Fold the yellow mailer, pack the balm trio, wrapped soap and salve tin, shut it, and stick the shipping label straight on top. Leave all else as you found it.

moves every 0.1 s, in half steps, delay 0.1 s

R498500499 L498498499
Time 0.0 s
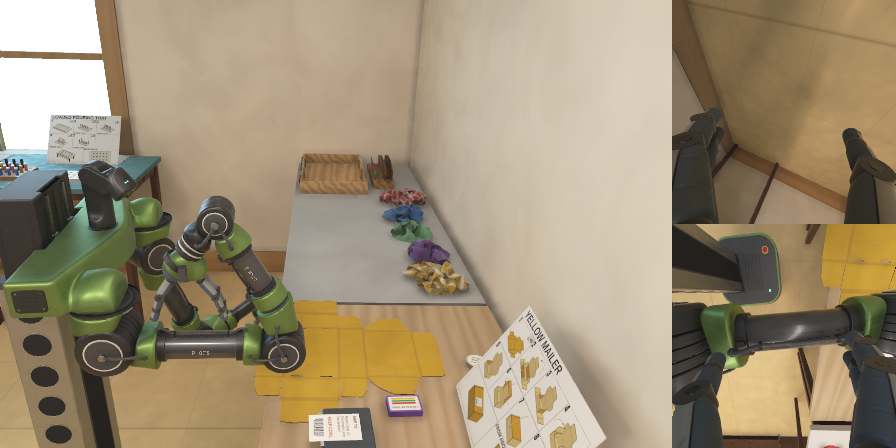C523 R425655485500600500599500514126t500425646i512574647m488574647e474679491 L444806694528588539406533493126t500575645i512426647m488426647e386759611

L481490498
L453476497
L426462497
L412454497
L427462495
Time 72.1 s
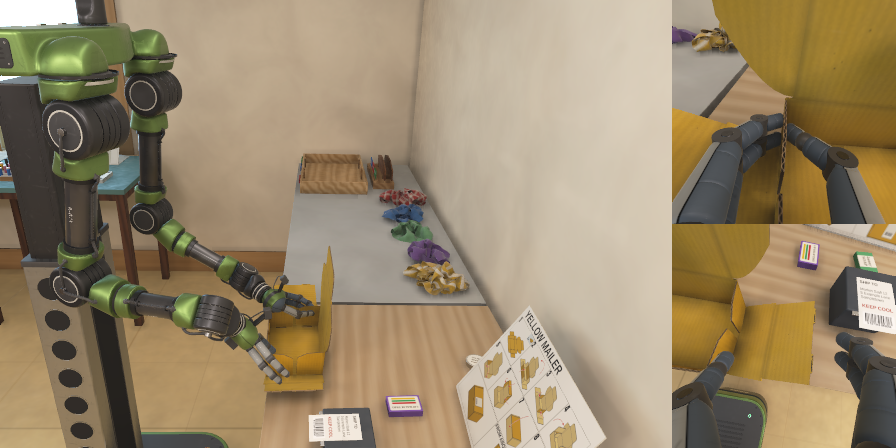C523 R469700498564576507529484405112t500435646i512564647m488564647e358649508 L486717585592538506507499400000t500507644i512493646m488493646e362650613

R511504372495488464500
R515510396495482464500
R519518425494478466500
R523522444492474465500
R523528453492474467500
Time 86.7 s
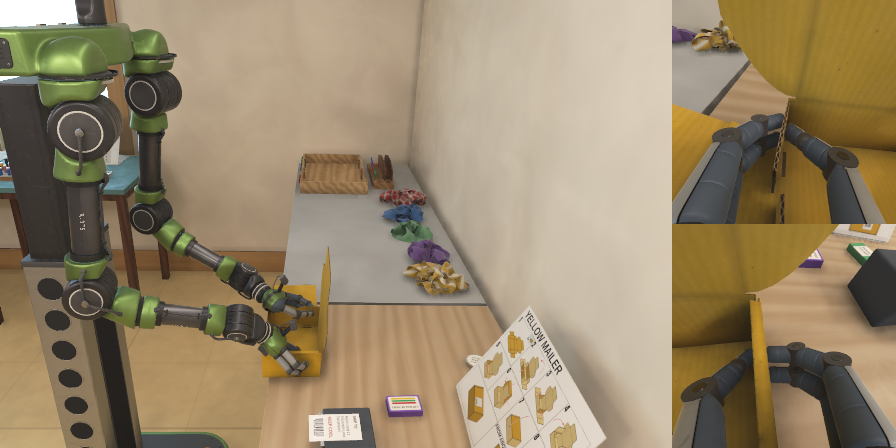C523 R486722520572567480493477403011t500462648i512490629m488489629e366651497 L486717585592538506507499400000t500507644i512493646m488493646e362650613

hold
hold
Rt500516498
Rt500520499
hold
hold
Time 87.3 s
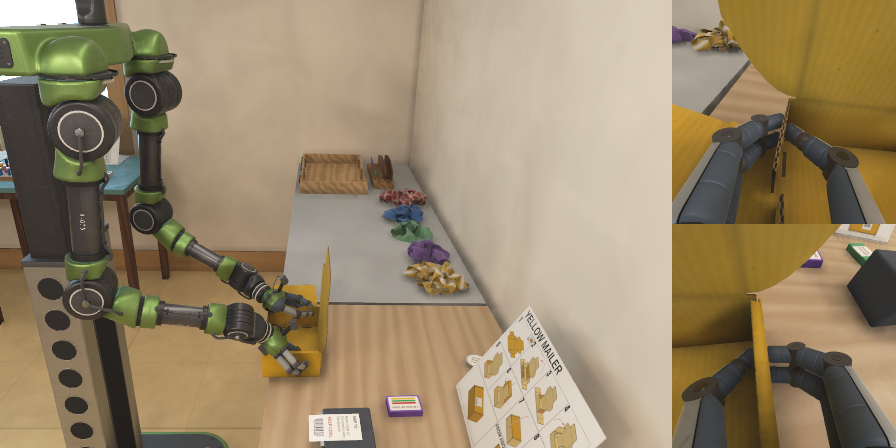C523 R486722521571567479493477403010t500463648i512491629m488489629e367651497 L486717585592538506507499400000t500507644i512493646m488493646e362650613

Ri500495496m500497498
Rt500517498
R503502495m500497498
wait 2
R503502495497500501500t500510499i500496497
R502504496497498501500m500498499
R504504497
R504506497497498501500 Lt500479489m500524486
R503508499499498497500
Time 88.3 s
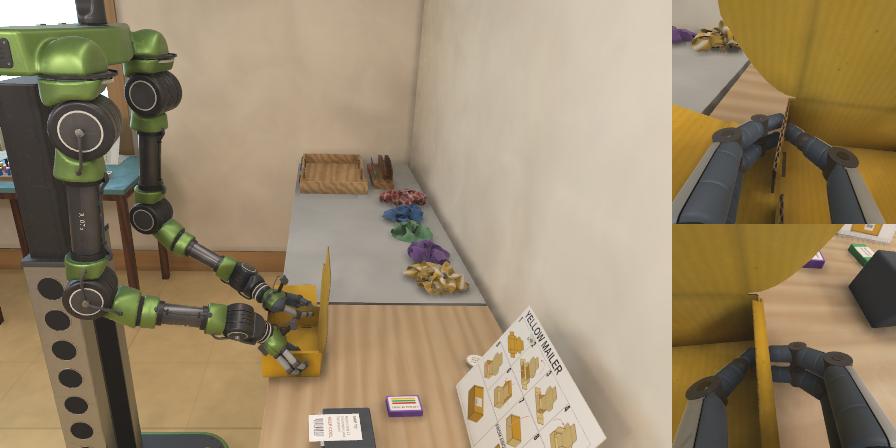C523 R486722521572567480495477403010t500463649i512491629m488490629e367651497 L486717585592538506507499400000t500507644i512493646m488493646e362650613

R502512501499498493500t500508499
R501516503498500490500
R499518502499500488500
R498520504499502488500
R498524504498502486500
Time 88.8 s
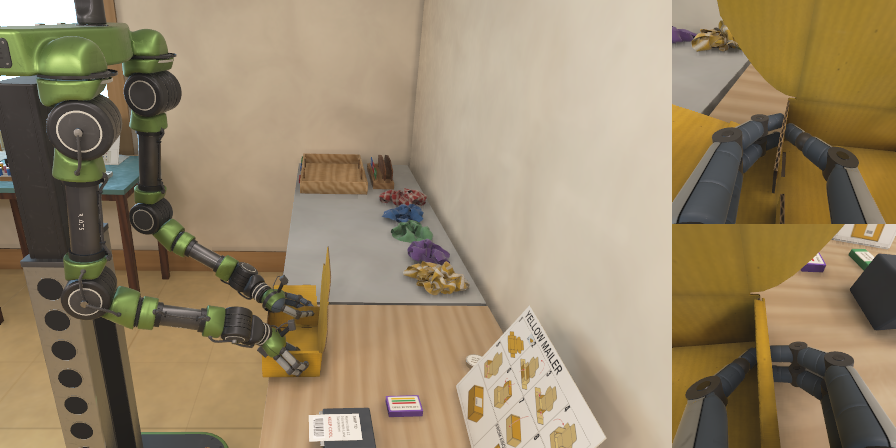C523 R486722521575564482495478403010t500464649i512492630m488490630e366650497 L486717584592538506507500400000t500507644i512493646m488493646e362650613

R497528505498502481500
R497530505497502479500i500496498
R497532505t500508500
Rt500508499m500498499
R496530509500504487500
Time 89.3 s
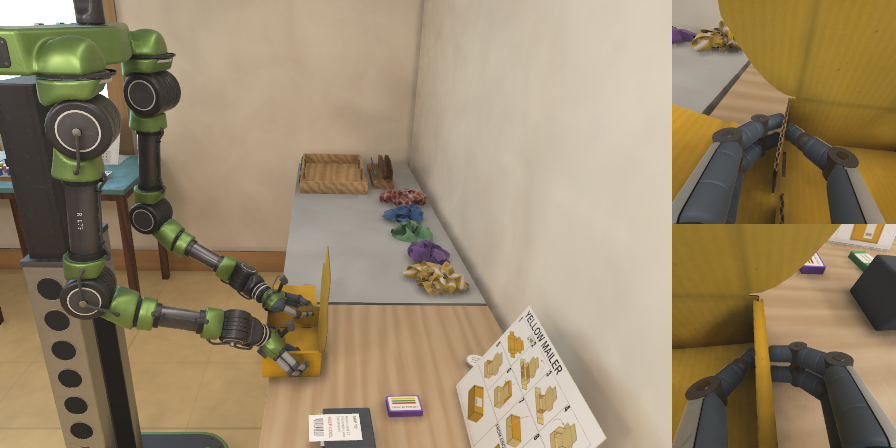C523 R487722521577561482495478403010t500463649i512492629m488490629e366650497 L486717585592538506507499400000t500507644i512494646m488493646e362650613

R496526509501504494500
R496522507501504498500
R497518505502504501500t500508499
R501512503
R501510503
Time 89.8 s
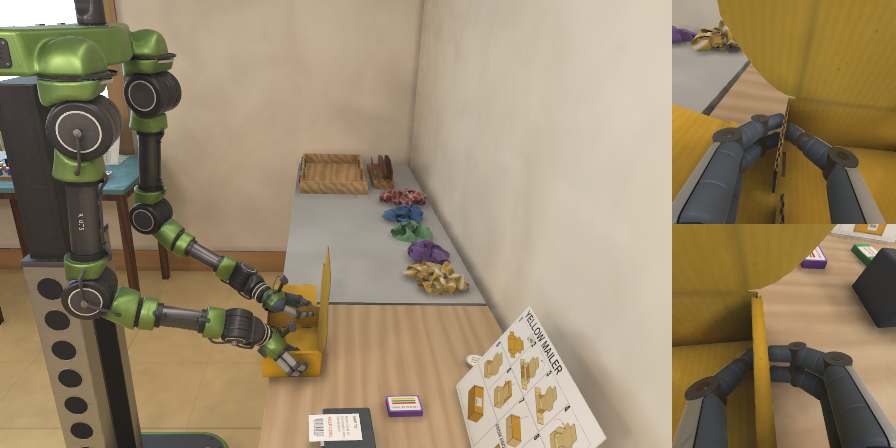C523 R486723521573566483496480402010t500464649i512491630m488490630e366651498 L486717584592538506507499400000t500507644i512494646m488493646e362651613

hold
hold
hold
R500508500495502497500t500507499
R501506498495502502500
R503502499493504505500i500496497
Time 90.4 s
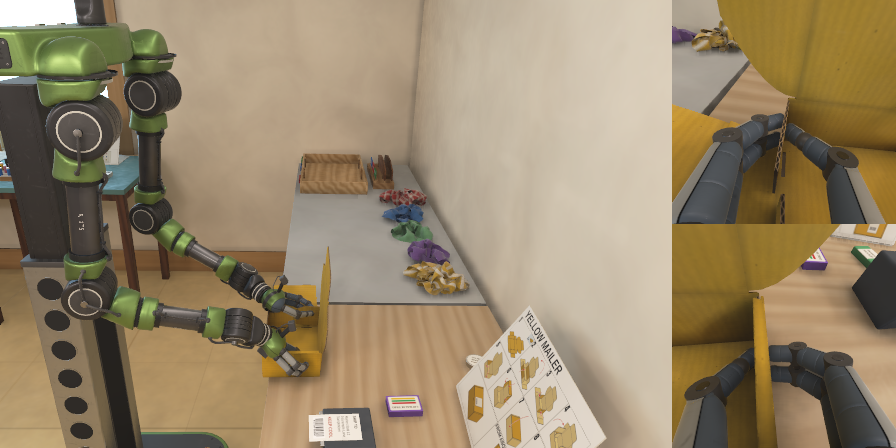C523 R486723521574565483496479402010t500464648i512492630m488490630e366651497 L486717584592538506507499400000t500507644i512494646m488493646e362650613

R502498496495504506500t500508499
R502498496496502505500
hold
hold
hold
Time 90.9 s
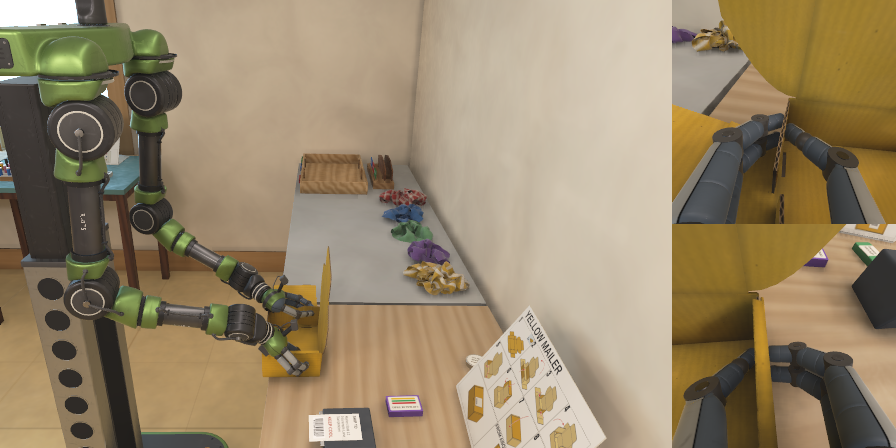C523 R486723521571568481496477403010t500463648i512491629m488490630e367651498 L486717585592538506507499400000t500507644i512494646m488493646e362650613

Rt500517497
Rt500521498
hold
hold
Ri500495496
Rm500497498
R503502495497502501500i500494496
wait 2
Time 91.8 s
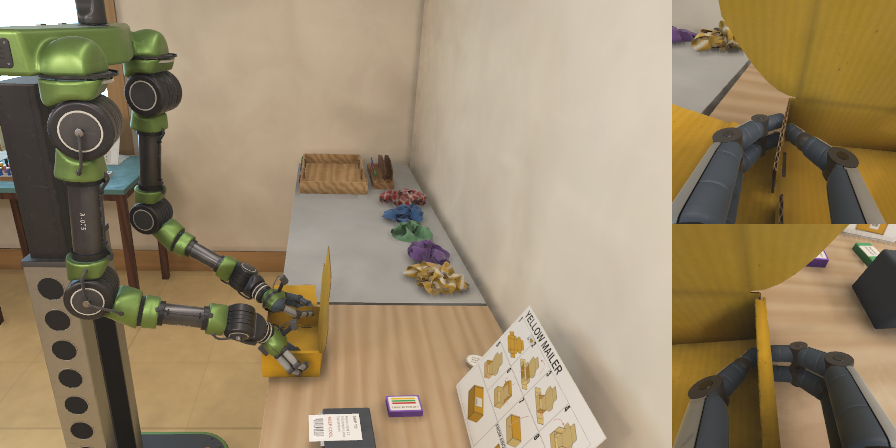C523 R486723521571568481497477403009t500465649i512493630m488491630e367651498 L486717585592538506507499400000t500507644i512494646m488493646e362650613

hold
R502504496499502497500
R502506496498502495500
R499508497499502493500
R499512497497502492500
R501514498497502492500
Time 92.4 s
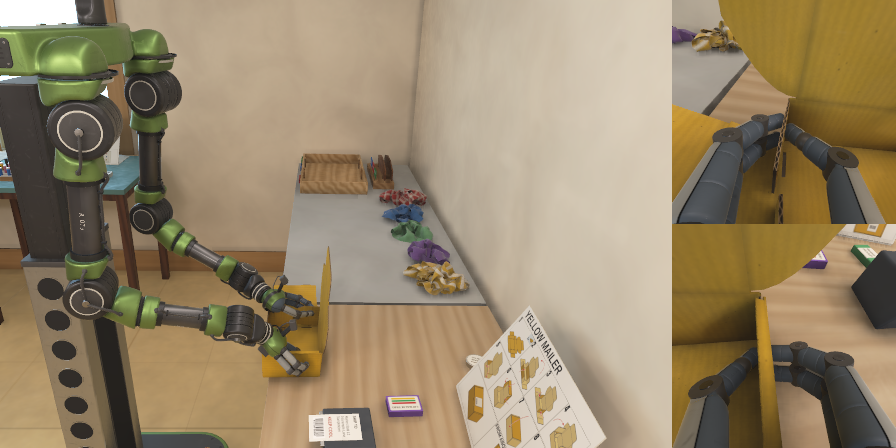C523 R486723521573566481496477403009t500466649i512493630m488491630e367651497 L486717585592538506507499400000t500507644i512494646m488493646e362650613

R500516500498502490500
R500520500497502488500
R500522500495502487500
R500522500495502487500
hold
hold
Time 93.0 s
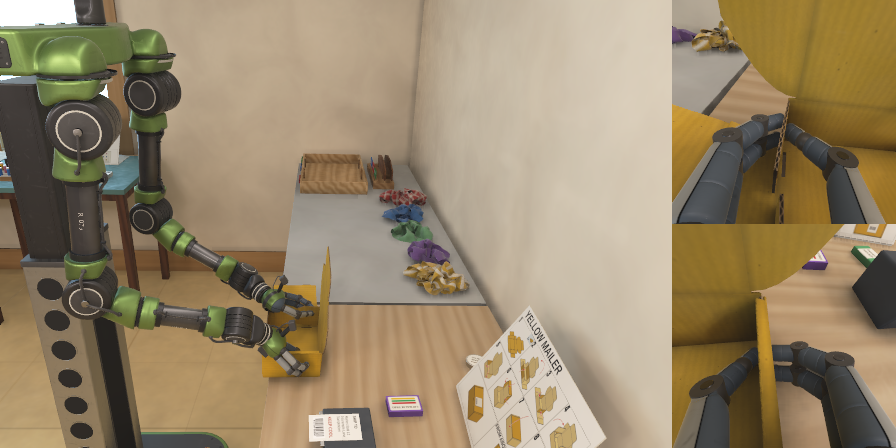C523 R486723521574565482496479402009t500466649i512493631m488491631e367651497 L486717584592538506507499400000t500507645i512494646m488493646e362650613

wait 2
R499522502494502484500t500511499i500496498m500497499
R499524502495502482500
R498526504494502479500i500496497
R498528504494502479500
R497530505493500477500
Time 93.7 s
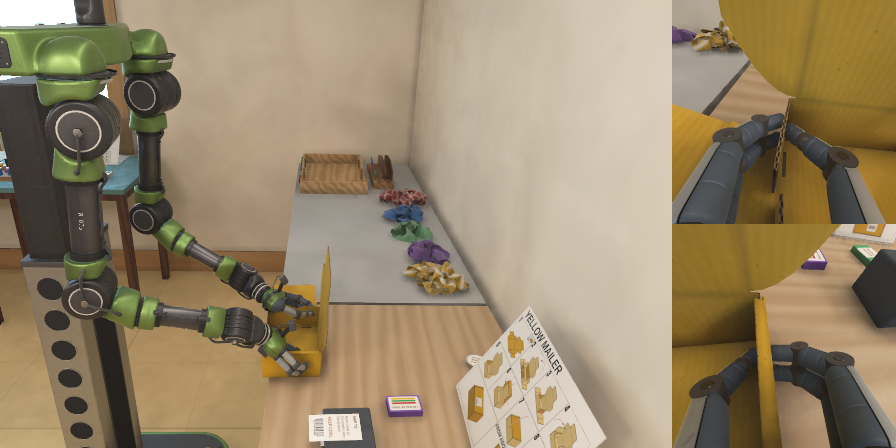C523 R486723521574565482495479402009t500466650i512493630m488491631e367651497 L486717585592538506507499400000t500507645i512494646m488493646e362650613

R497532505494500475500t500507499i500497498
hold
hold
hold
hold
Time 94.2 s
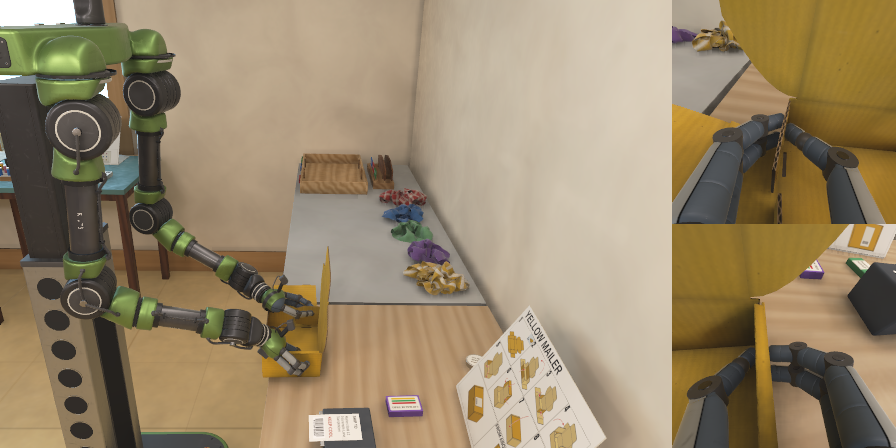C523 R487722521578560482495477403011t500463650i512492630m488489630e366651497 L486717585592538506507499400000t500507645i512494646m488493646e362650613

Rt500495500m500498499
hold
Rt500495499i500498498
Rt500497499i500498498m500499499
Ri500498499
hold
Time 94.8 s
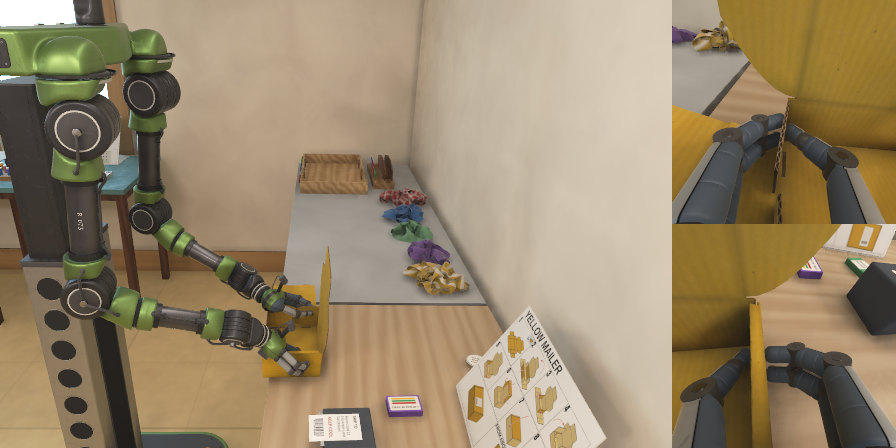C523 R487722520578560481495477403016t500456649i512490628m488488629e366651497 L486717585592538506507499400000t500507645i512494646m488493646e362650613

Rt500499500
hold
Ri500499499
hold
Ri500499499
Ri500498499
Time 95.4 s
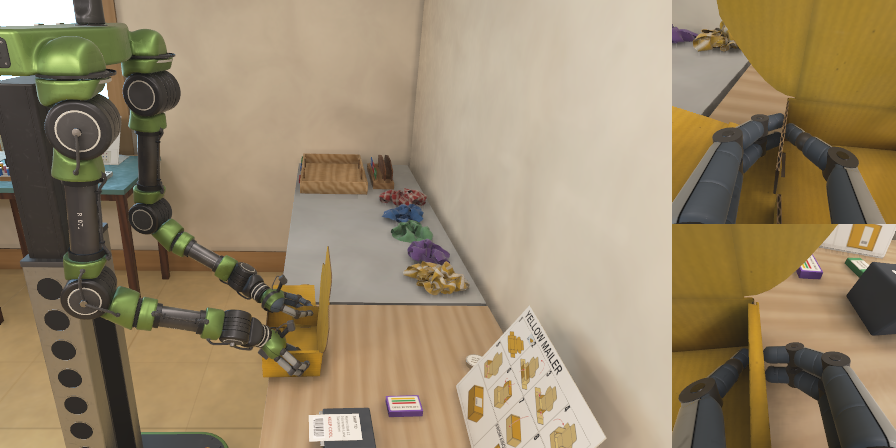C523 R487722520578560481495477403016t500455649i512489628m488487629e366651497 L485717585592538506507499400000t500507645i512493646m488493646e362650613

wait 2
R491532514503504495500i500498498
R492526512502504501500
R493518510502506505500i500498498
R498508508500506504500t500499499
R500502504494508499500i500497498
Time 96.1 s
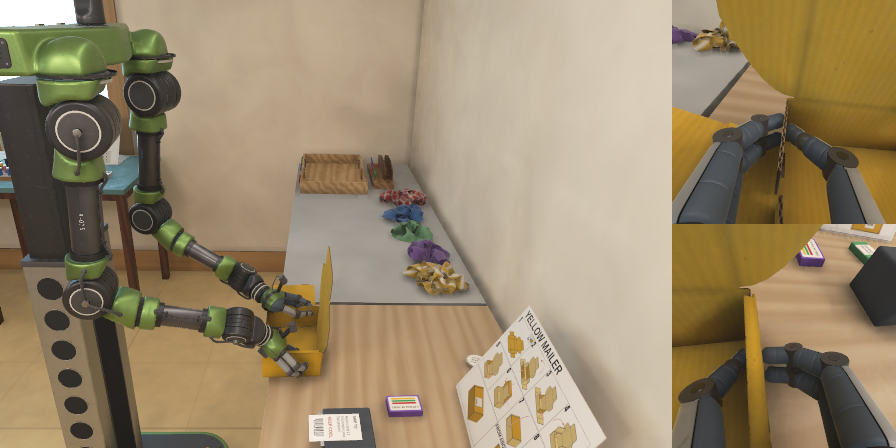C523 R486724520572567481495479402016t500454649i512488627m488487629e367651498 L485717585592538506507499400000t500507645i512493646m488493646e362651613

R500502504493512496500i500498499
R499504506495510491500
R497508505496508489500
R497510505497504488500
R497514505495504488500m500499499
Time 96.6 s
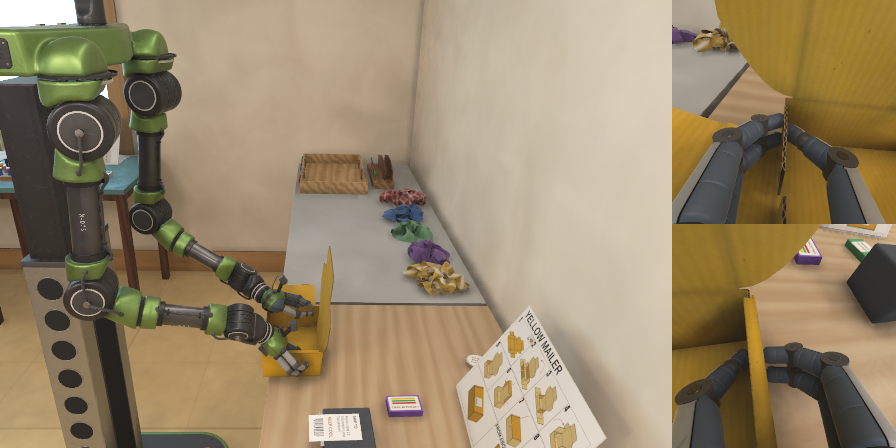C523 R486723521571567478491478403017t500453648i512488628m488488629e367651497 L486717585592538506507499400000t500507645i512493646m488493645e361650613

R497518505495504487500
R495522506495504487500m500498499
R495524506494504484500
R495526506493506483500
hold
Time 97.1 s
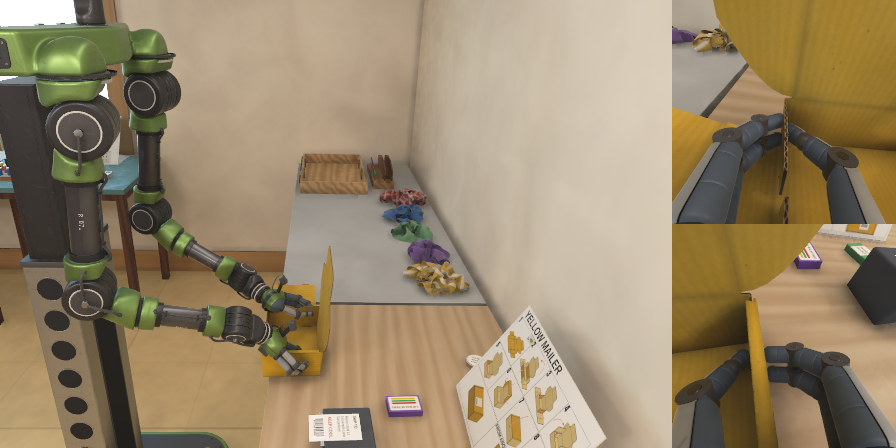C523 R486723521574565480491480402018t500453648i512489628m488488630e367651497 L486717584592538506507500400000t500507645i512493646m488493645e362650613

hold
hold
R496528505
hold
hold
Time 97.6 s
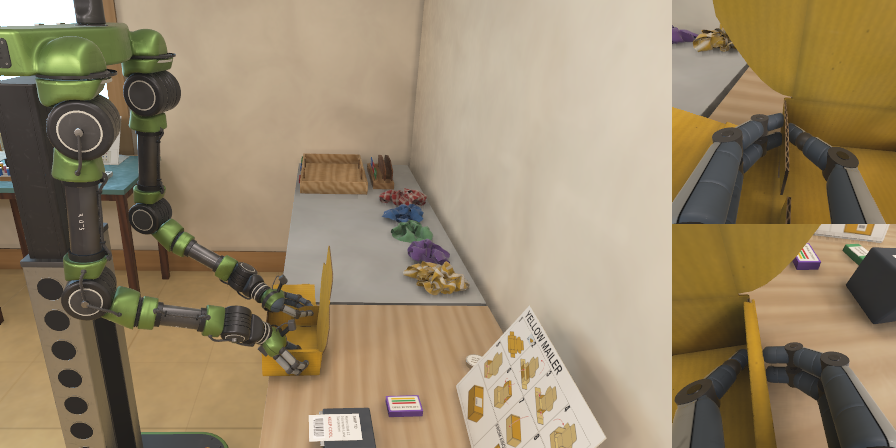C523 R486723521574564479489480403017t500453648i512488628m488487629e367651497 L485717585592538506507499400000t500507645i512493646m488493645e362650613

R496528505492502485500
Rt500503500
Rt500506500m500498499
hold
Rt500506500
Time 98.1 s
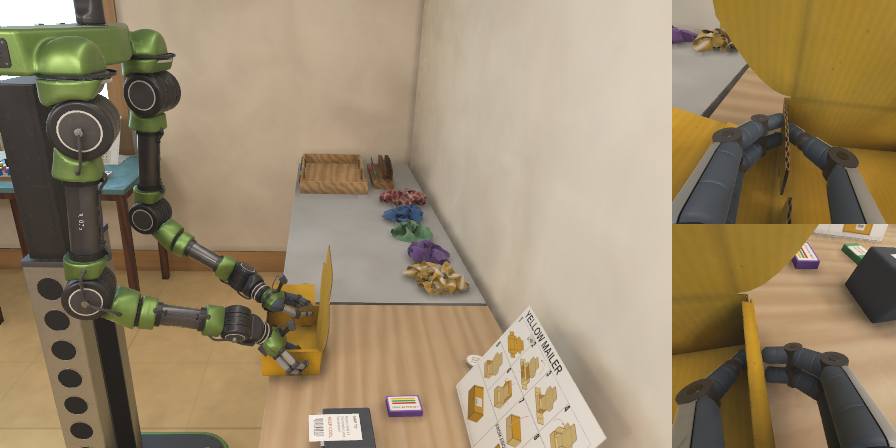C523 R486723521573564478488479403015t500455648i512488627m488486629e367651497 L485717585592538506507499400000t500507645i512493646m488493645e362650613

hold
hold
Rt500505500m500498498
Ri500498498
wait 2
R497524505492500489500 L502508501501500498500t500484492i500514493m500519489
R498520504492500494500 L501508503500500500500t500488495i500511495m500516491
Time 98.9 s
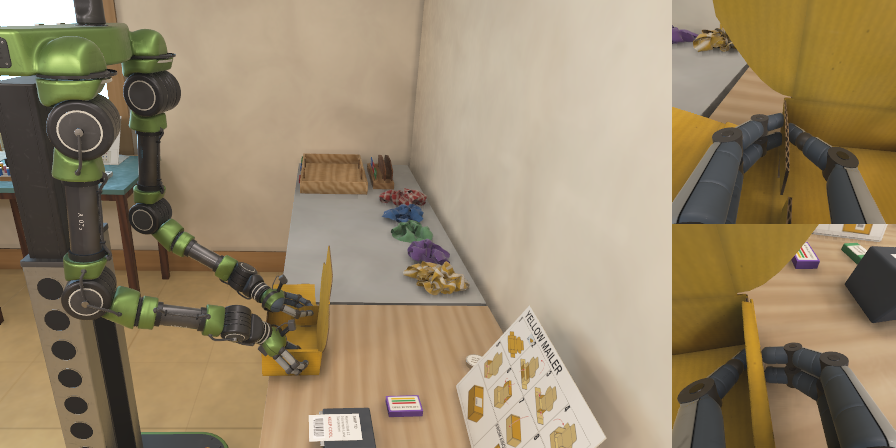C523 R486723521573564478488480403013t500457648i512488627m488486629e367651497 L485717585592538506507499400000t500507645i512493646m488493645e362650613

R499514502492500498500 L501508503499500502500t500491496i500509496m500514492
R500510500494502499500 L500508504501500503500t500492497i500507497m500511494
R501506498494502504500 L500506504500500504500t500493498i500506498m500509496
R501502498495502506500 L500506504500500504500i500505498m500507496
R502500496 Lt500493497i500504498m500506497
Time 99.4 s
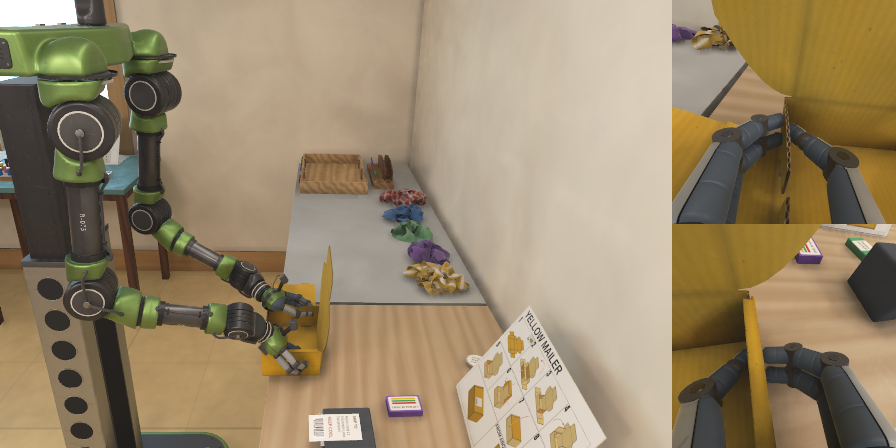C523 R486723521570568478490478403012t500458648i512488627m488486629e367651497 L485717585591540506507500400000t500509646i512493646m488494645e361650613

Li500504499
L499506502t500494498i500503499m500506498
hold
Lt500495498m500506498
hold
Rt500503499
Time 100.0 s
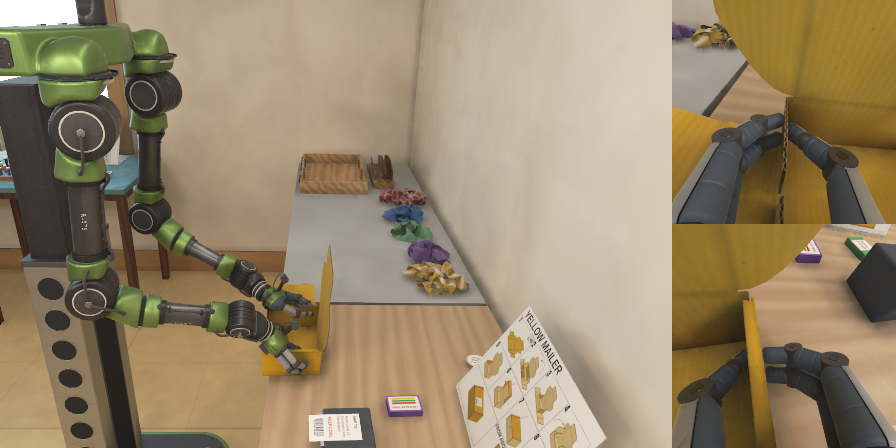C523 R486723521569568476490476403013t500457648i512488627m488486629e367651497 L485717586591541506507499400000t500509646i512493646m488493646e361650613

Rt500504499
Lm500505498
R500502500
Rt500504500
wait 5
Rt500494500
Rt500492500
Rt500492500
Rt500494500
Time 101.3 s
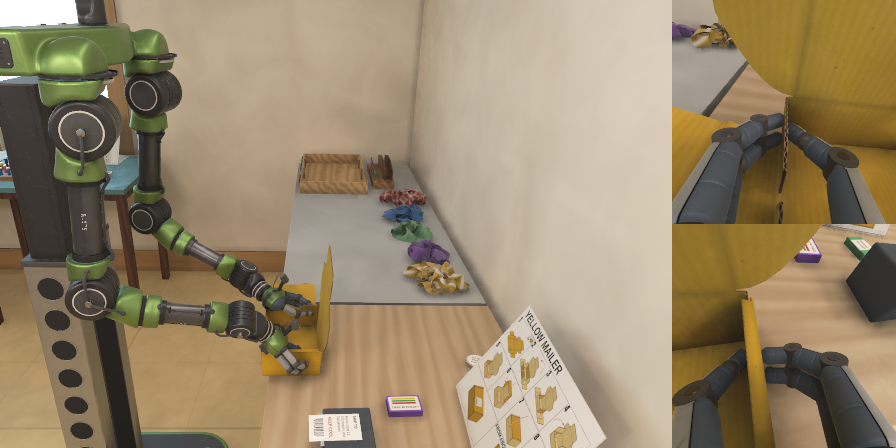C523 R486723521569568476490476403019t500450647i512487627m488486628e368651497 L485717585591541506507499400000t500509645i512493646m488493646e361650613

Rt500496500
Rt500499501
hold
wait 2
Rt500498499
Rt500504500
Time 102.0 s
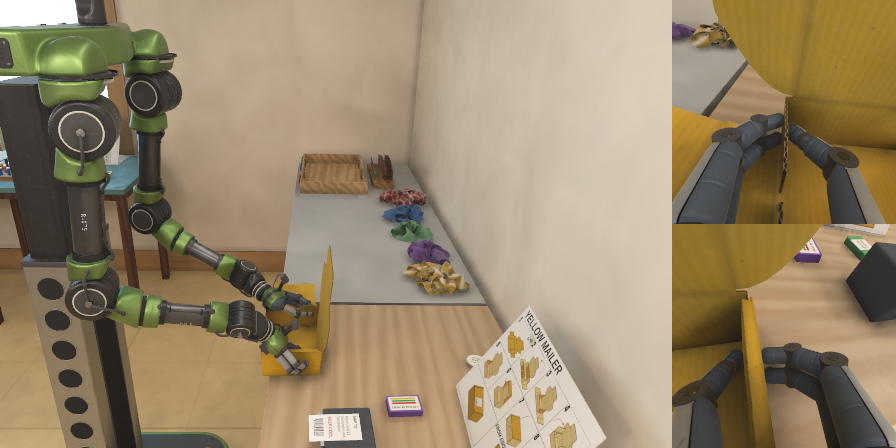C523 R486723521569568476490476403024t500445648i512487626m488486628e368651497 L485717585591541506507499400000t500509645i512493646m488493646e361650613

hold
hold
Ri500498498m500498498
Rt500502500
Rt500501500
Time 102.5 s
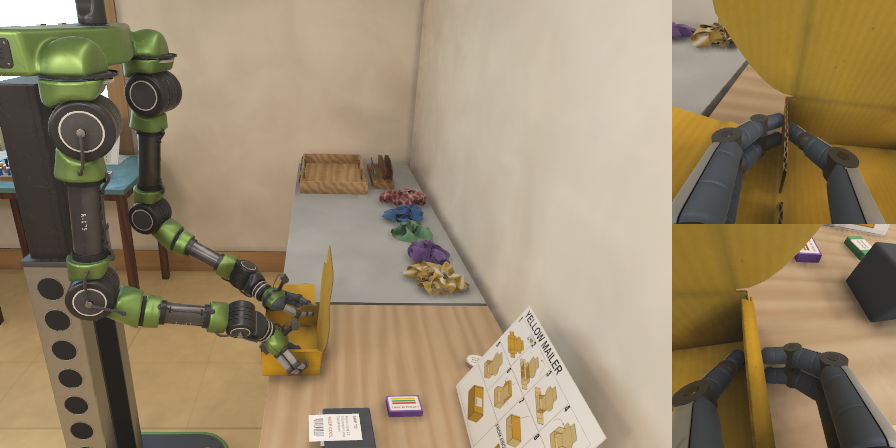C523 R486723521569568476490476403022t500447648i512487626m488485628e368651497 L485717585591541506507499400000t500509645i512493646m488493646e361650613

hold
hold
R500500500500500500500
R500498500499500502500
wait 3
Rt500503498
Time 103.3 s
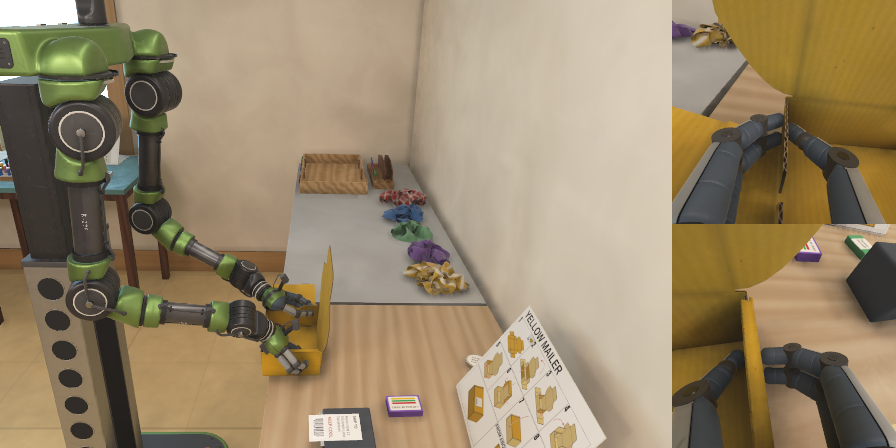C523 R486723521568569476490476403022t500447647i512487626m488485628e368651497 L486717585591541506507499400000t500509645i512493646m488493646e361650613

Rt500514498
hold
Rt500510499m500498498
Rt500503500i500497497m500497497
Rt500502500m500496497
Rt500501500
Lt500494497i500503499m500504498
hold
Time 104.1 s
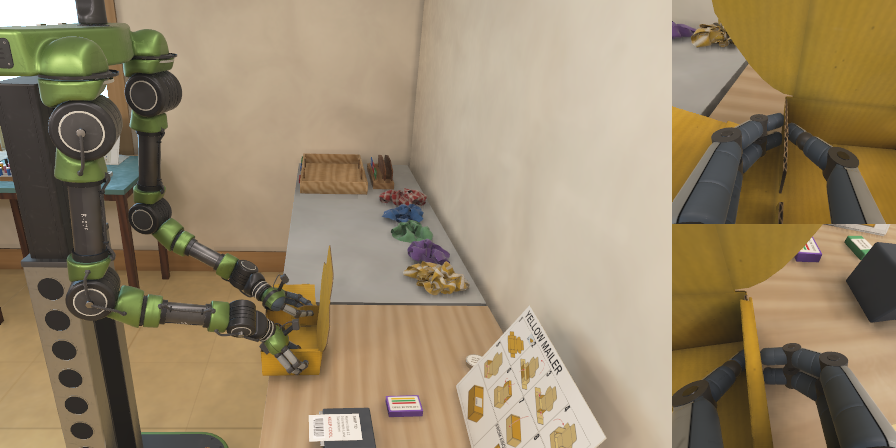C523 R486723521568569476490476403013t500455646i512486625m488484627e368651497 L486717585591541506507499400000t500509645i512492646m488493646e361650613

hold
hold
Rt500519500
Rt500520500
hold
Ri500496496m500495496
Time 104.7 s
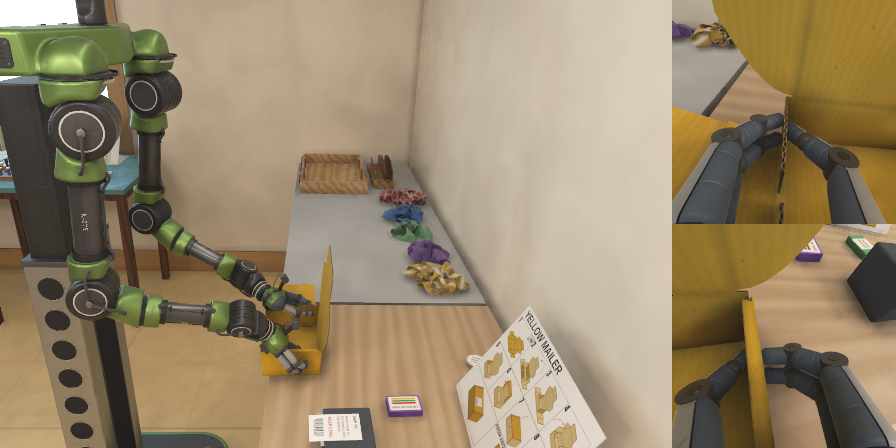C523 R486723521568569476491476403011t500459647i512487626m488485628e368651497 L486717586591541506507499400000t500508645i512492646m488492646e361650613

Rt500516499m500494495
Rt500515499
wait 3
R499504497497502496500t500510499m500495496
R499506497499502493500
R498508499499502488500
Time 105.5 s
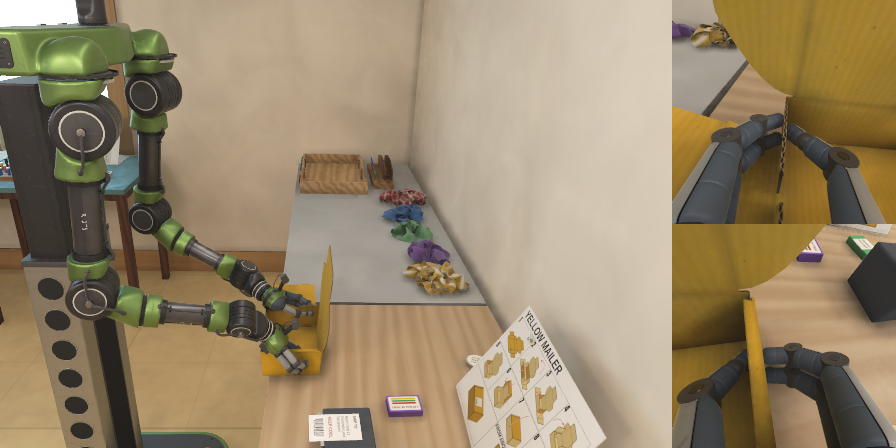C523 R486723521569569477491476403011t500459647i512488626m488486628e368651497 L486717586591541506507499400000t500508645i512492646m488492646e361650613

R500510500499502488500
R499512502497502488500
R497516501496502485500t500510500m500497498
R497518501497502483500
R497522501496502480500
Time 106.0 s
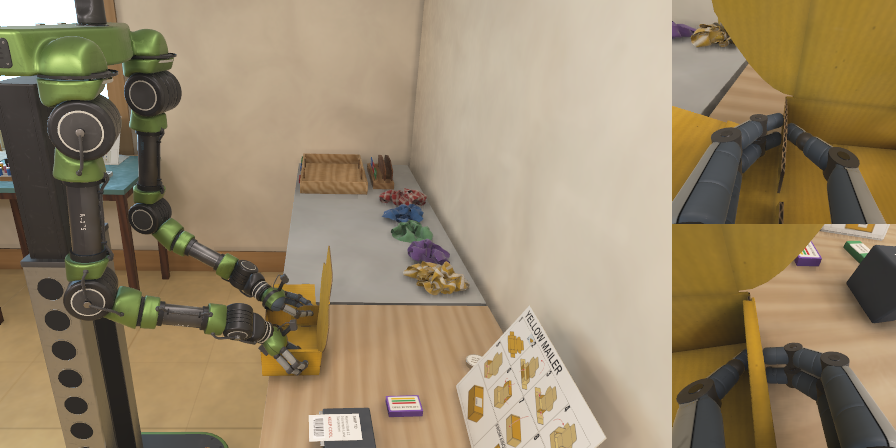C523 R486723521572566477489478403011t500459647i512488626m488486628e367651497 L485717585591541506507499400000t500508645i512492646m488492646e361650613

hold
hold
hold
R496522503
hold
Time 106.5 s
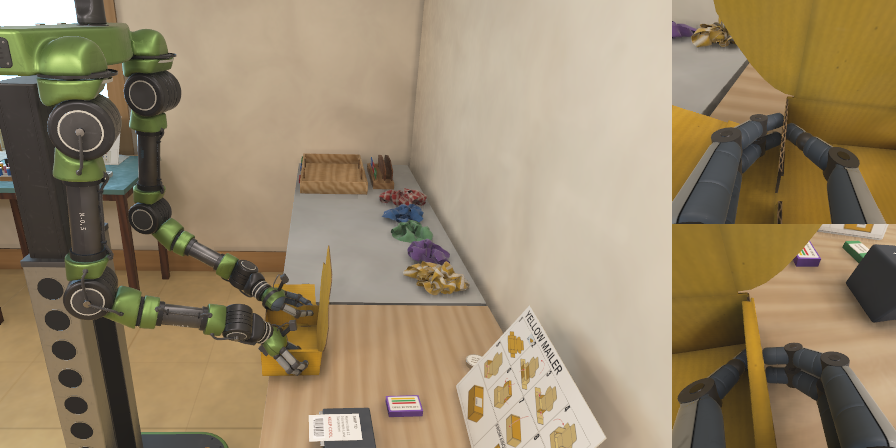C523 R486723521572565477489479403011t500459648i512488626m488486628e367651497 L485717586591541506507499400000t500508645i512492646m488492646e361650613

hold
hold
R497516501494500490500 Lt500488495i500509497m500509497
R500510500495500496500 Lt500480489i500516493m500516493
R505510498495500496500 L509504500t500475485i500519490m500520490
R512508497495502493500 L518504500500502500500i500519490
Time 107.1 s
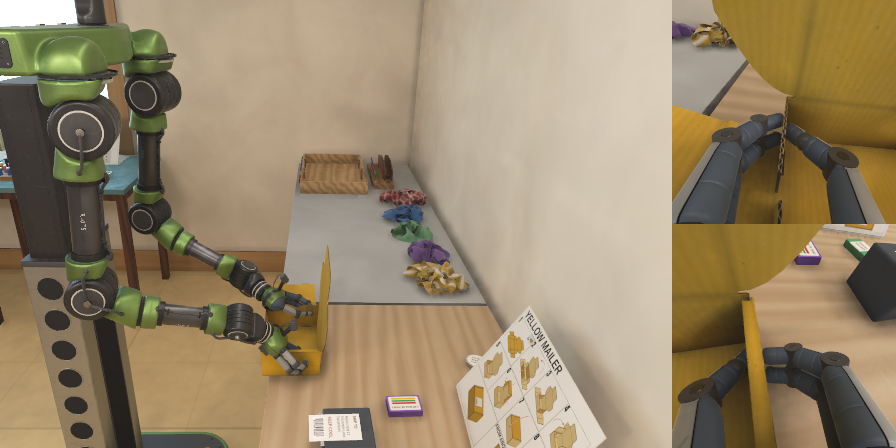C523 R486723521571567477489478403011t500459648i512488626m488486629e367651497 L485718586591541506507499400000t500507645i512493646m488492646e361650613

R519508498495504493500 L527504500t500477486
R523508498 L533504501500502500500
R525510499495504496500 L533504501500502500500
R525510499495504496500 L531504500500504500500
R519510498 L522504500
